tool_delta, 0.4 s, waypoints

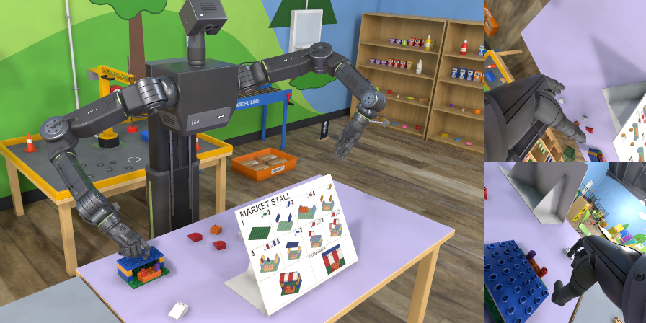R -283 771 1138, 20 98 -5, 89 -20 -41, 34, tips 12 7 93, 13 71 94, 5 37 62, -8 34 56, -18 33 50. L 377 564 1523, -57 60 -56, -1 -69 -73, 81, tips 13 10 103, 18 -89 104, 3 -90 105, -11 -90 102, -24 -88 86. Base. Camera 865, 1 37 93, 100 -3 0

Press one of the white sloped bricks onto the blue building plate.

R493526501502503557501t500500500i500500500m500500500r500500500l500500500 L500500500i500500500m500500500
